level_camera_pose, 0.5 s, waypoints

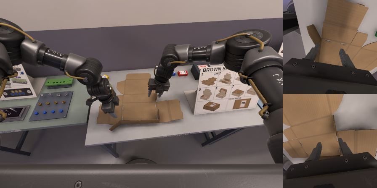R 81 590 414, -15 99 -1, 99 15 2, 55. L -142 583 306, 16 99 1, -3 0 100, 65. Base. Head 0 54. Camera 687, 0 81 58, 100 0 0
R520647354485599499599515502055 L465646327516599501497500600065 B500500500 E500500

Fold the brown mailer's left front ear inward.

R516666350500600500600500502055 L463646298500600500498500600065 B500500501
